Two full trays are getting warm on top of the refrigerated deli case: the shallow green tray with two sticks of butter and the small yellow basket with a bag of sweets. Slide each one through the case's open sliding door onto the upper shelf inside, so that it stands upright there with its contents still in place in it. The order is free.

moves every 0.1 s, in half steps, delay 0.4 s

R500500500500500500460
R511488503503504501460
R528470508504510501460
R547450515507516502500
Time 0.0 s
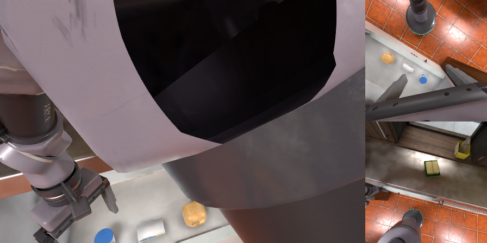C535 R444611304500600500452500412110e493489272

R559434521511520503460
R565426528516522505460
R568426531519524507460
R570426535519524507476
R569428541521524506500
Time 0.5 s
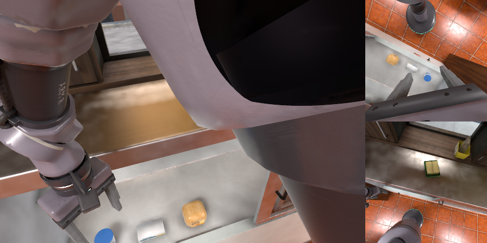C535 R451603307498600505444503417067e500485269

R569432552523524507500
R567436559526524509500
R565440568528524508500
R562444577528522508500
R560452584527520506500
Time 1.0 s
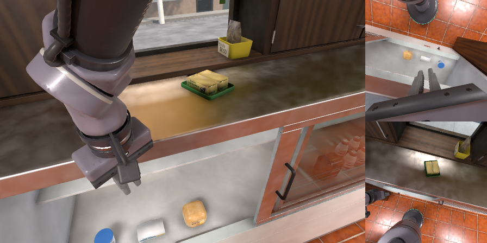C535 R470583317492597523427510433015e522474256

R557456589528518504500
R555460594528516504500
R553464595528514504500
R551466597526512502500
R549468598524510503500
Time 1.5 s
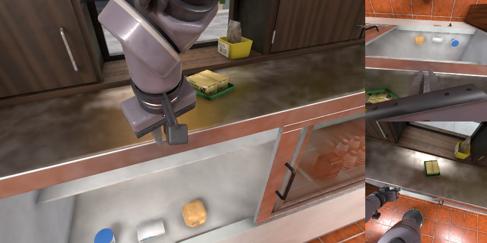C535 R487568337491588547414517452015e534472246

R550472600524508503500
R552474599524506503500
R551474597523504505500
R551474597523504505500
R554474598521504506500
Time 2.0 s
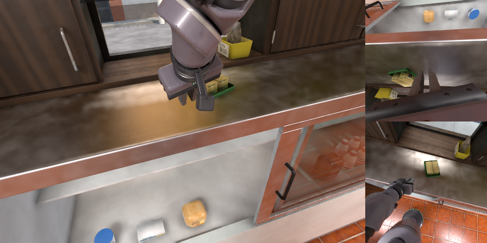C535 R500559362493575566409522466015e533473250

R554474598521502506500
R556474600521502506500
R558472599519502509500
R560470597520500510500
R561470596518498511500
